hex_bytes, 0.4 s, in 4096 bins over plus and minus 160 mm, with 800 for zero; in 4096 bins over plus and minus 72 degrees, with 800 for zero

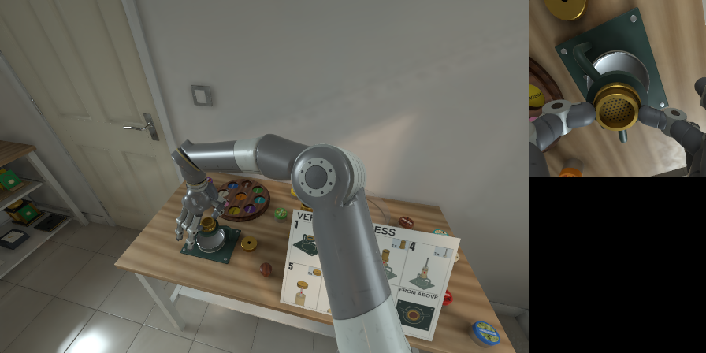R -205 613 500, 0 100 -1, -64 -1 -77, 44, tips 0 -36 158, 30 95 176, 0 32 161, -30 95 176. Base. Camera 725, 0 62 78, 100 0 0

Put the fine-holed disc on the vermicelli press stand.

7FF806666800800800A578007DC82B8008DE78B8008538368008DE78B800800800
